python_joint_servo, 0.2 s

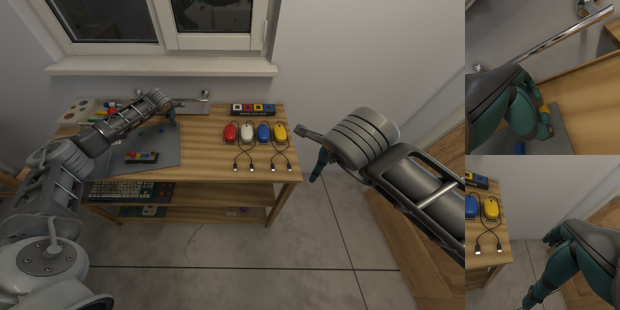R joints 97 16 -85 91 -119 87 -106, 578 39 236, 0 0 -100, 100 0 0, 96, tips 15 -12 123, 21 106 124, 4 106 125, -13 107 122. L joints 29 71 -29 71 44 -63 56, 533 713 26, 0 -1 -100, -55 -84 0, 15, tips 17 -25 106, 17 -68 107, 6 -43 74, -10 -41 66. Torso joints 389. Camera 216 49 626, 46 40 -80, 66 -76 0
right.servo_j([1.690, 0.271, -1.475, 1.580, -2.077, 1.523, -1.846])
right.gripper.move(0.096)
right.move_thumb(0.015, -0.012, 0.123)
right.move_index(0.021, 0.106, 0.124)
right.move_middle(0.004, 0.106, 0.125)
right.move_ring(-0.013, 0.107, 0.122)
left.servo_j([0.509, 1.241, -0.499, 1.244, 0.771, -1.100, 0.978])
left.gripper.move(0.015)
left.move_thumb(0.017, -0.025, 0.106)
left.move_index(0.017, -0.068, 0.107)
left.move_middle(0.006, -0.043, 0.074)
left.move_ring(-0.010, -0.041, 0.066)
torso.move(0.389)

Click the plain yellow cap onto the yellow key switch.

left.servo_j([0.505, 1.228, -0.503, 1.219, 0.763, -1.083, 0.979])
left.move_thumb(0.017, -0.025, 0.107)
left.move_middle(0.007, -0.043, 0.074)
